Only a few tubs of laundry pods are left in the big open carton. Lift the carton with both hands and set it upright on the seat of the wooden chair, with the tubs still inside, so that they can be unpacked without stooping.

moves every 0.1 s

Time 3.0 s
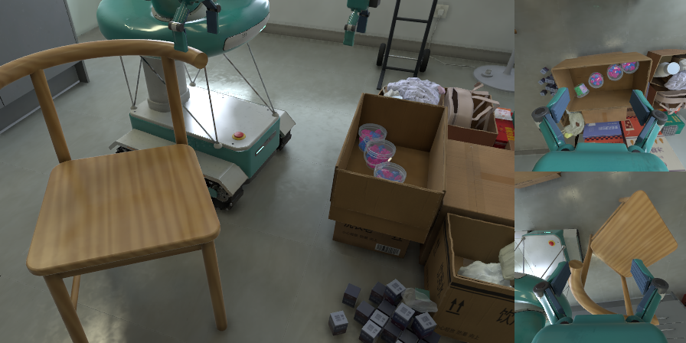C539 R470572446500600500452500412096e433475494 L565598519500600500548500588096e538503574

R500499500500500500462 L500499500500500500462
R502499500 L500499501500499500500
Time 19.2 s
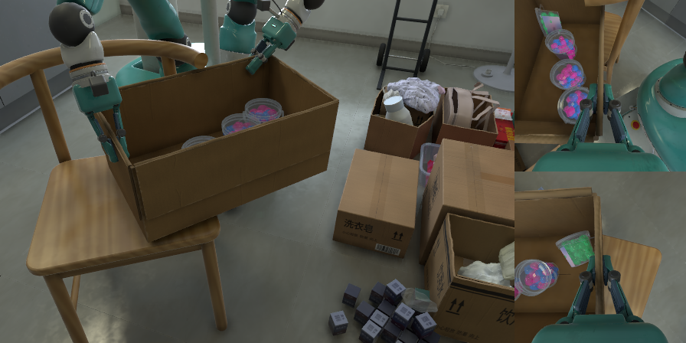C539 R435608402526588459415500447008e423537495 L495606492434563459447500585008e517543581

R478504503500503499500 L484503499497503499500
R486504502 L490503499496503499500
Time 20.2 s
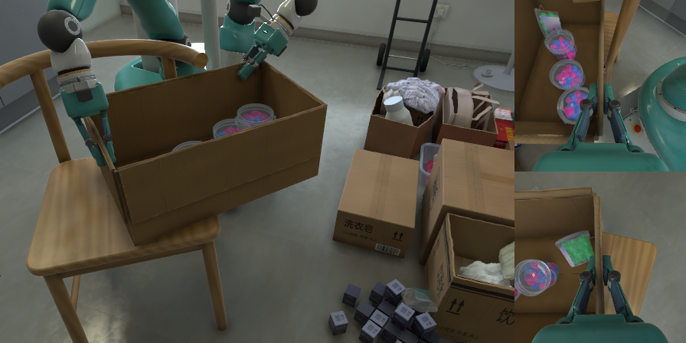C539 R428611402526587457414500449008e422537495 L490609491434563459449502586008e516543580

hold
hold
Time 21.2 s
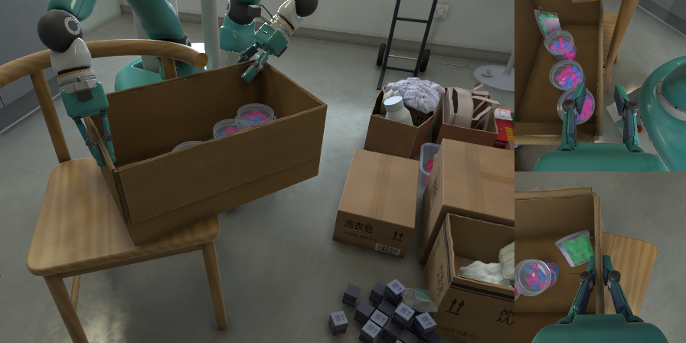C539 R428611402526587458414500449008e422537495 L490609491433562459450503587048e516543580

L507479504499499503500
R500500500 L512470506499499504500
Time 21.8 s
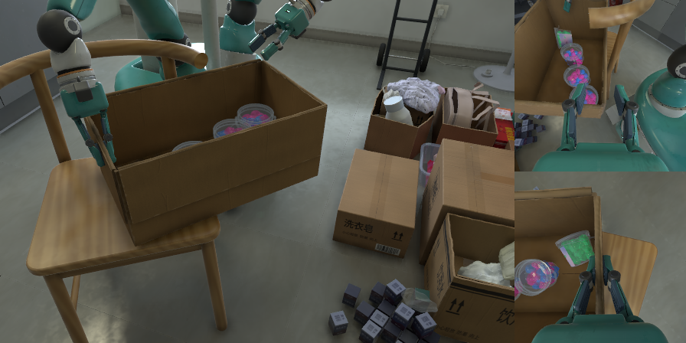C539 R428611402526587458414501449008e422537495 L504596496427550453446500584048e523543587

L536513504493495510500
L527521498493494510500
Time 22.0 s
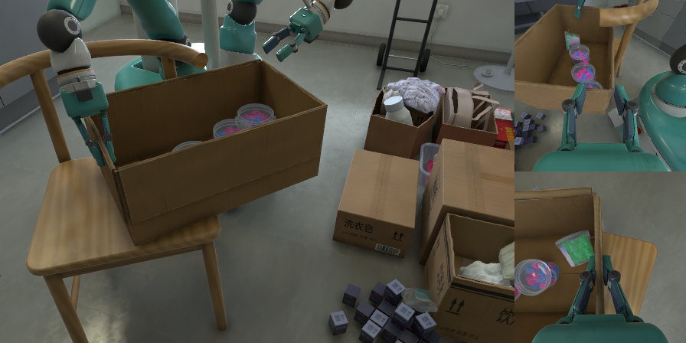C539 R428611402526587458414501449008e422537494 L512599497426542448443500582048e528546588

L516526492494494509500
L508527487494494508500
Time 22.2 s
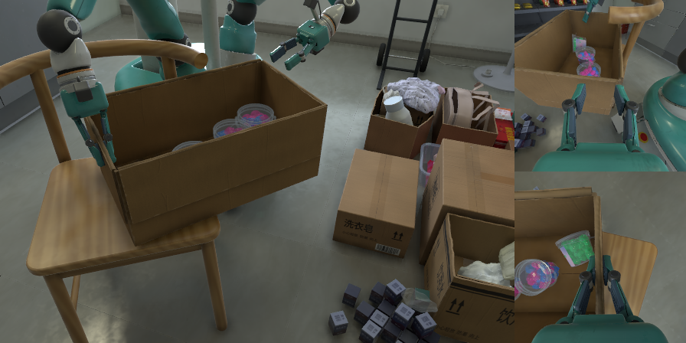C539 R428611402526587458414501449008e422537494 L516605495426534443439500579048e533550586

L499522487495494506500
R499500500 L493513489496495504500
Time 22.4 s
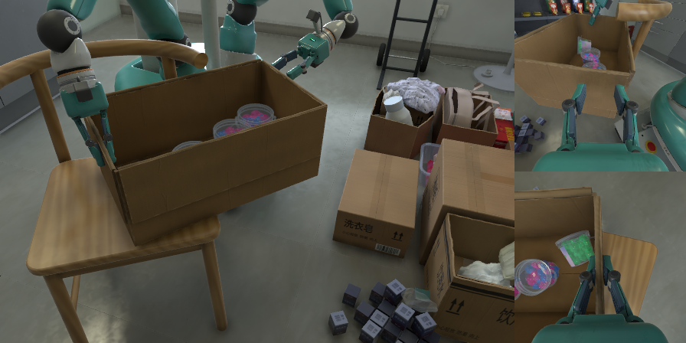C539 R428611402526587458414501449008e422537495 L517609493426529439436500577048e535554583

R493500497 L488504489497496503500
R487500495501502500500 L485500488
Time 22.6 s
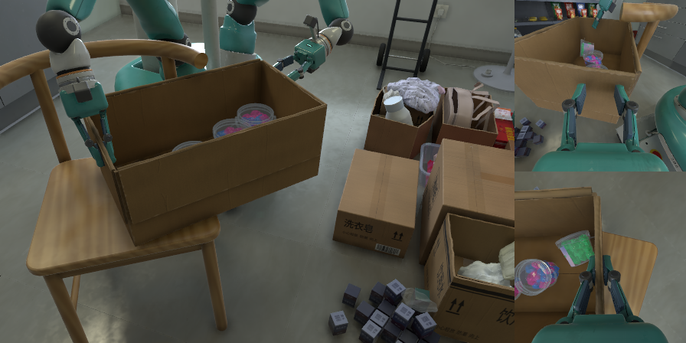C539 R427611402526587458414501449008e422538494 L515612491428525436434500575048e534554582

R480499492 L481499486499498501500
R475498491501503501500 L479499484499498501500
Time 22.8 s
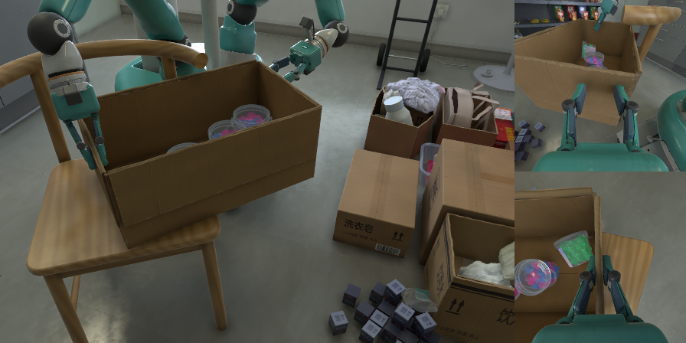C539 R423611400526587458413501450008e421539492 L511611487428523434432500574048e533554580

R474500490 L478499483499499501500
R474500490501503500500 L477499483499499501500
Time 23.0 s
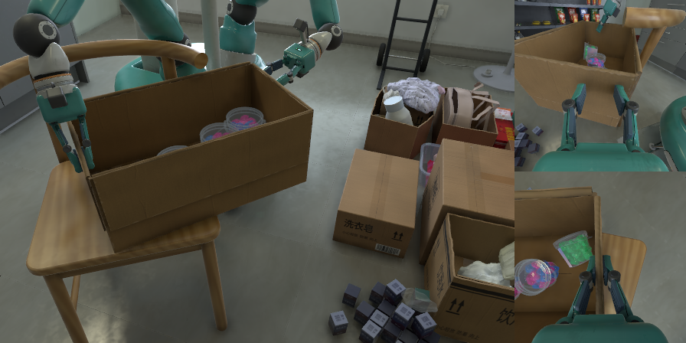C539 R417611398525587458413501451008e419541490 L506612484429521433432500573048e531555577

R474500490 L477499482499499501500
R473500490500503500500 L477498482499499501500
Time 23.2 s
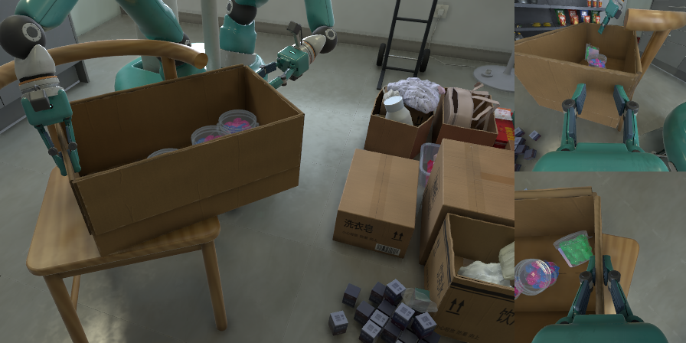C539 R412611396524587458412502453008e418543487 L502612480429520433431500573048e529555574

R474500490 L478498483499499501500
R476500490500502500500 L479498484499499501500
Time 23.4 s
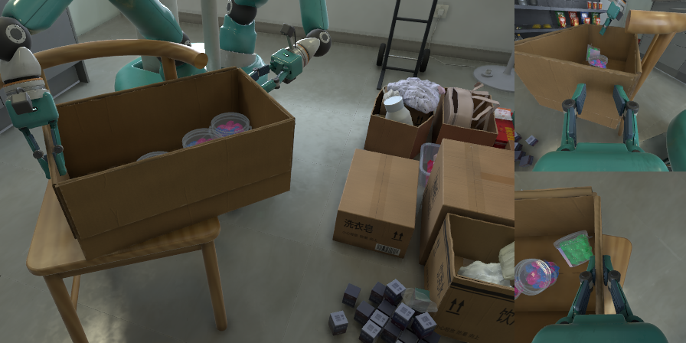C539 R406611393524587457411502454008e416546484 L498612477429519432431499572048e526556572

R481500492 L483498487
R487500495 L487498490499499500500
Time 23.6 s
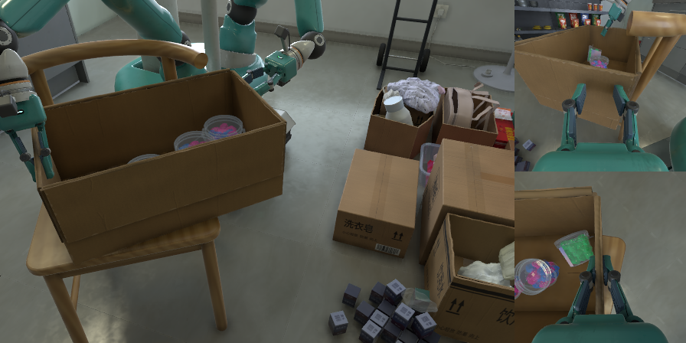C539 R401611391523587457411502455008e414548482 L494612474429518432431499572048e525556569

R493500498500501501500 L492498494
hold
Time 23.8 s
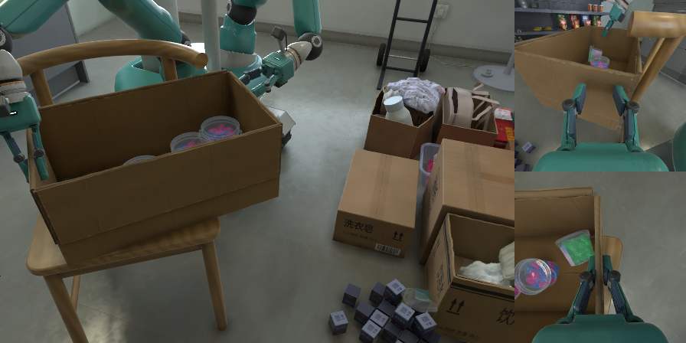C539 R400611391523587457411501455008e413549481 L493612473429517431430500572048e524557569

hold
hold
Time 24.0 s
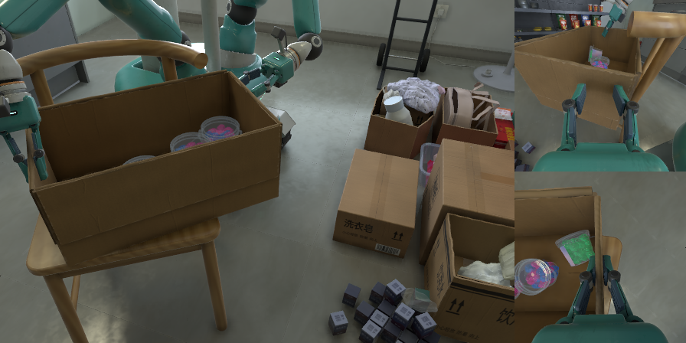C539 R400611391523587457410501455008e413549482 L493612473429517431430500572048e524557568

hold
R500500500500500500540
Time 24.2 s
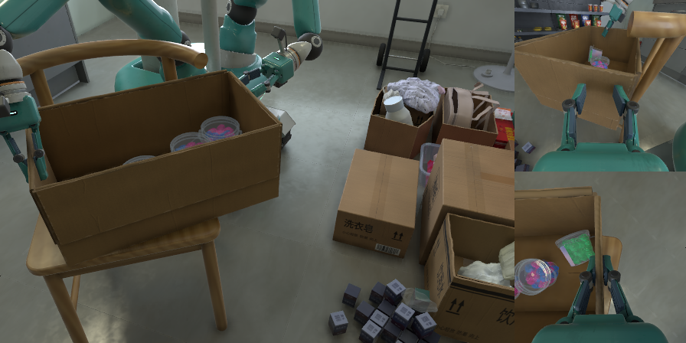C539 R400611391523587457410501455008e413549482 L493612473429517431430500572048e524557568

hold
hold
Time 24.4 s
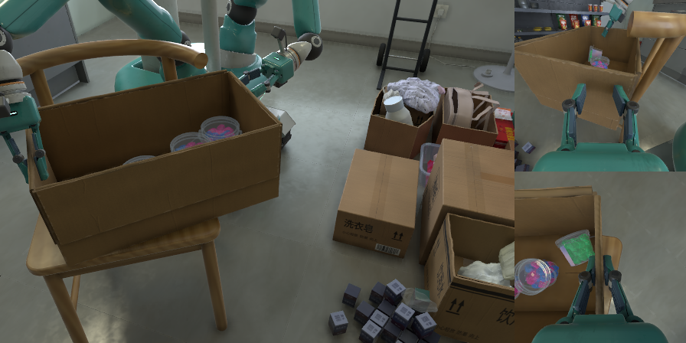C539 R400612391523587457411501455014e413549481 L493612473429517431430500572048e524557568

hold
hold
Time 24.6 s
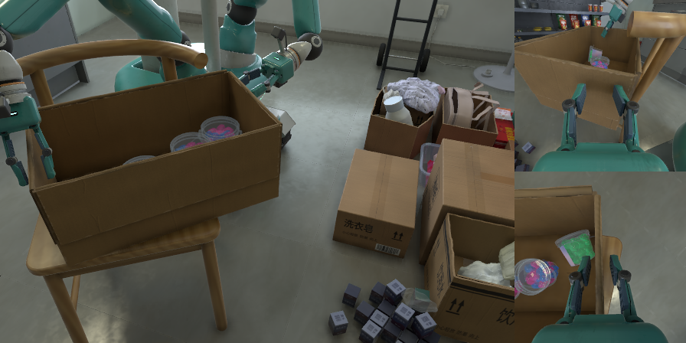C539 R400612391523587457411501455032e413549482 L493612473429517431430500572048e524557568

hold
hold
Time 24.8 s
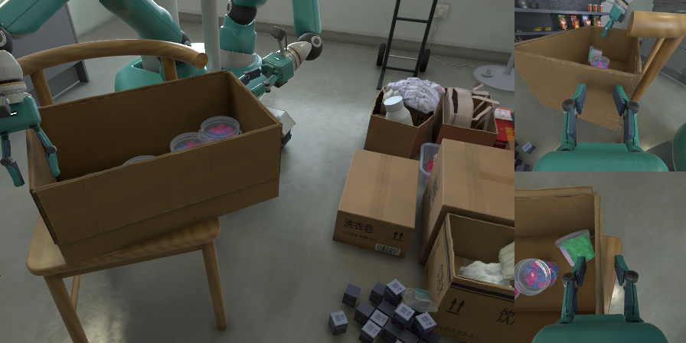C539 R400612391523587457410501455048e413549482 L493612473429517431430500572048e524557568

hold
R499498500 L498498499
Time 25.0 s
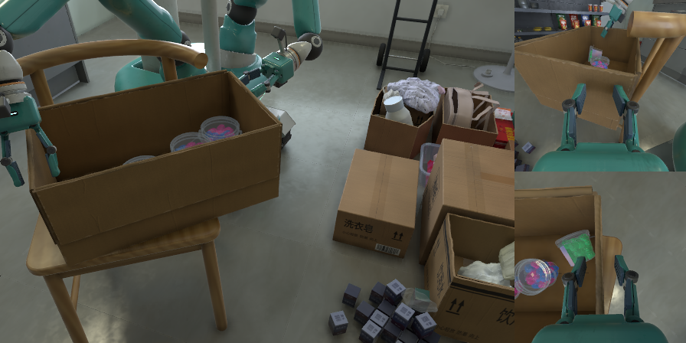C539 R400612391523587457410501455048e413549482 L493612473429517431430500572048e524557568

R499493500 L501496500
R500487500 L507494503
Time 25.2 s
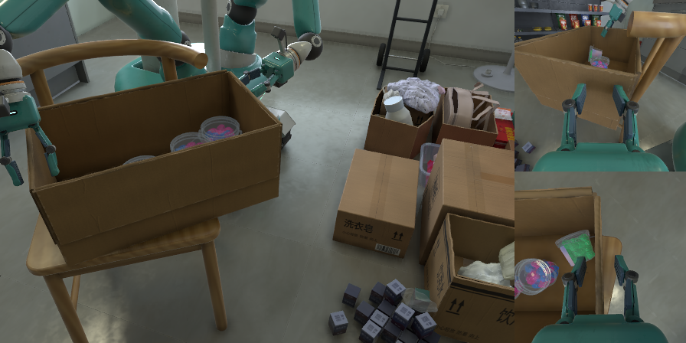C539 R400611391523587457410501455048e413549482 L493612473429518431430500572047e524557569

R501476501 L516491508
R503466501 L524489512
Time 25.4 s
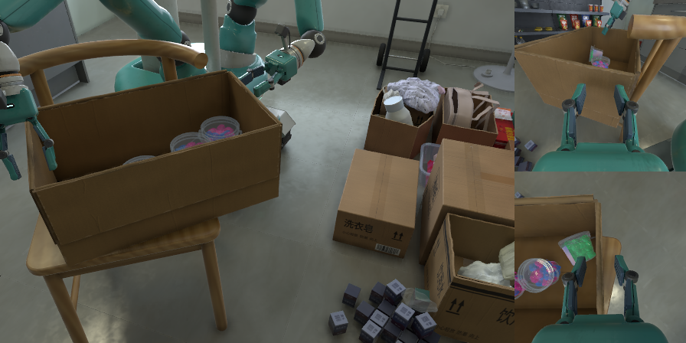C539 R400606391523587457410501455048e414548482 L497610475430518431430500572048e525556571

R509461502 L528488514
R516462503 L530488515
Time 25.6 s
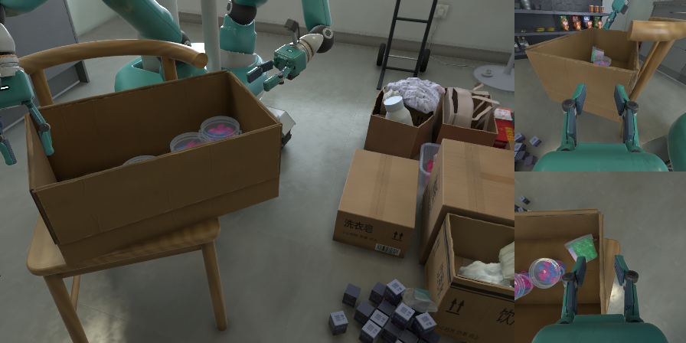C539 R401598391522587457410501455048e415547483 L503608478430518431430500571048e528555574

R523465504 L529488515
R527469505 L527488513
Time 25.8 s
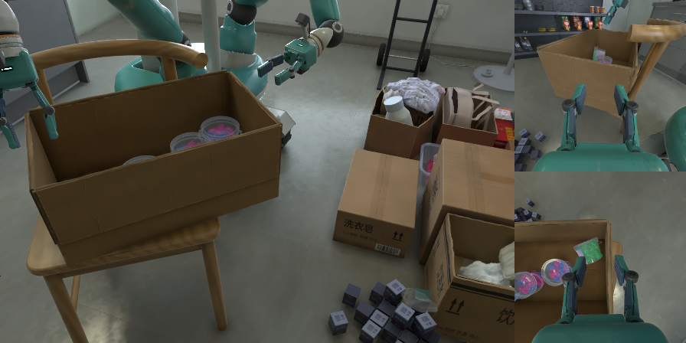C539 R406590392522587457410501456048e417545485 L509605481430518431430500571048e531554578

R523477504 L521491510
R515484503 L513494507
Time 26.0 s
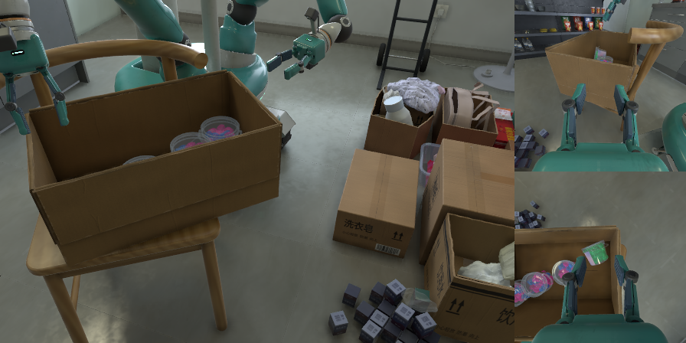C539 R412585393522587457410501456048e419543487 L514603483430518431430500571048e533554580

R507492502 L506496503
hold
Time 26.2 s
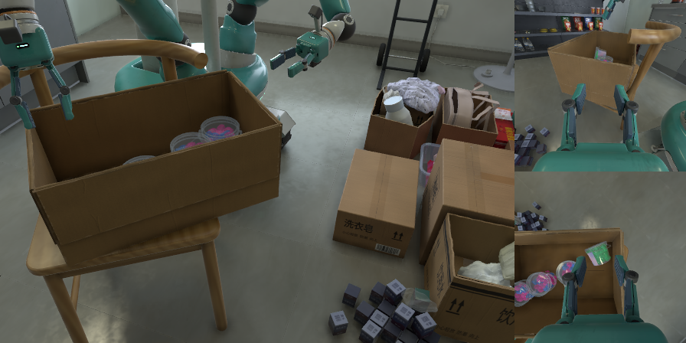C539 R414583394522587457410501456048e419542487 L516603484430518431430500572048e533554581

hold
hold
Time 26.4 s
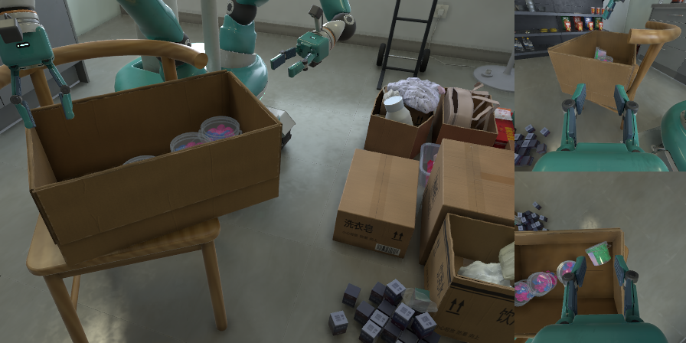C539 R414583394522587457410501455048e419542487 L516603484430518431430500572048e533554581

hold
hold
